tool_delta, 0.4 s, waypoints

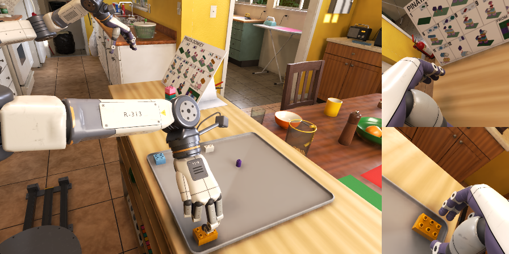R 43 423 358, 0 100 0, 45 0 -89, 40, tips 15 20 125, 23 75 126, 6 74 125, -10 40 66, -22 39 60. L -291 247 1106, 0 100 0, -69 0 -72, 96, tips 15 12 123, 21 -106 124, 4 -106 125, -13 -107 122, -28 -104 102. Camera 495, 2 50 87, 100 -4 0

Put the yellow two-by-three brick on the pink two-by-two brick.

R498510525500500505499t500500500i500500500m500500500r500500500l500500500 L500500500
